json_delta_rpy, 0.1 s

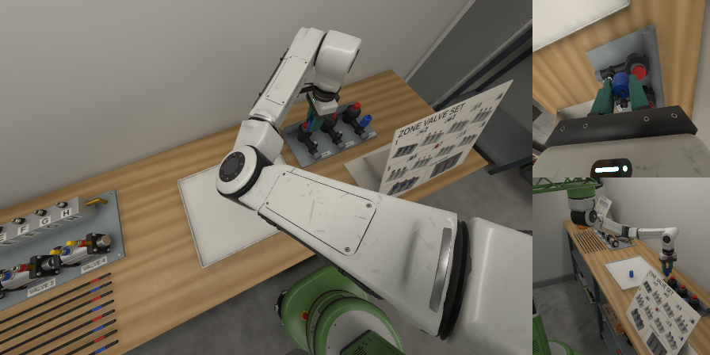R 763 -152 146, 0 0 -100, 97 -22 0, 29. Base. Head -28 68. Camera 493 168 629, 33 -18 -93, -47 -88 0

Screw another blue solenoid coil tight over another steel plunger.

{"arm": {"position": {"x": -4.8, "y": -14.3, "z": 0.4}, "rotation": {"roll": 0.0, "pitch": 0.0, "yaw": 4.3}, "grip": 0.00}}
